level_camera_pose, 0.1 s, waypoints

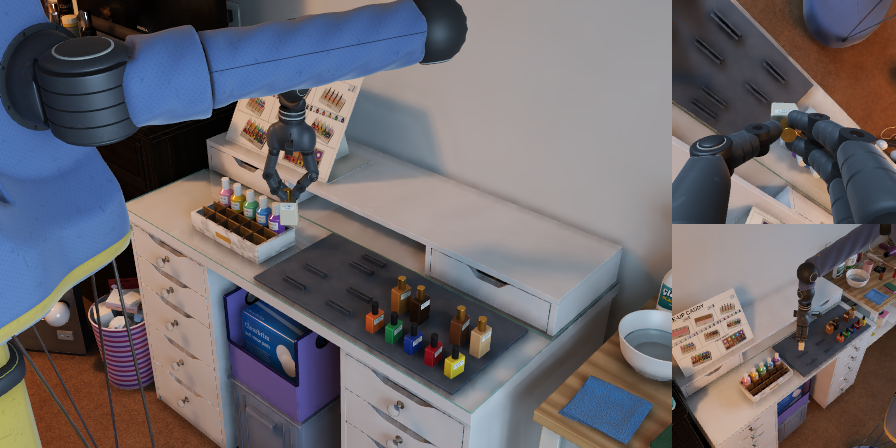R -116 900 1659, -6 100 0, -99 -6 8, 4, tips 0 -14 176, 15 13 178, -15 12 178. Base. Camera 1136, -1 51 86, 100 1 0
R471725665494600500401494508004t500500500i500500500m500500500 B500500500

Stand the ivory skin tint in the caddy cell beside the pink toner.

R453727682494600502404493528000t500510496i500492497m500491497
